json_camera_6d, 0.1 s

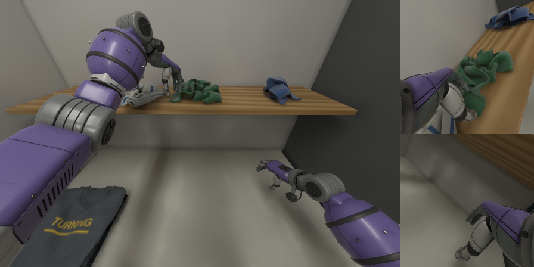R 283 194 584, -9 63 77, -28 -76 58, 70, tips 15 4 125, 21 89 126, 4 89 125, -13 89 122. L -107 -172 542, 1 81 58, -53 50 -69, 48, tips 15 -16 124, 21 -78 125, 4 -79 125, -12 -79 122. Base. Head 0 34. Camera 1452, 0 -83 -56
{"right": {"position": [0.283, 0.194, 0.584], "rotation": [-0.956, 0.164, -0.244, -0.280, -0.761, 0.585], "gripper": 0.070, "thumb": [0.015, 0.004, 0.125], "index": [0.021, 0.089, 0.126], "middle": [0.004, 0.089, 0.125], "ring": [-0.013, 0.089, 0.122]}, "left": {"position": [-0.107, -0.172, 0.542], "rotation": [0.851, 0.296, -0.434, -0.525, 0.502, -0.687], "gripper": 0.048, "thumb": [0.015, -0.016, 0.124], "index": [0.021, -0.078, 0.125], "middle": [0.004, -0.079, 0.125], "ring": [-0.012, -0.079, 0.122]}, "base": [0.000, 0.000, 0.000], "head": [-0.001, 0.599]}

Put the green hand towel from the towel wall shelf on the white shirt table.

{"right": {"position": [0.283, 0.194, 0.584], "rotation": [-0.956, 0.164, -0.244, -0.280, -0.762, 0.585], "gripper": 0.070, "thumb": [0.015, 0.004, 0.125], "index": [0.021, 0.089, 0.126], "middle": [0.004, 0.090, 0.125], "ring": [-0.013, 0.090, 0.122]}, "left": {"position": [-0.105, -0.161, 0.551], "rotation": [0.851, 0.297, -0.434, -0.525, 0.503, -0.686], "gripper": 0.048, "thumb": [0.015, -0.015, 0.124], "index": [0.021, -0.078, 0.125], "middle": [0.004, -0.078, 0.125], "ring": [-0.012, -0.079, 0.122]}, "base": [0.000, 0.000, 0.000], "head": [-0.003, 0.598]}
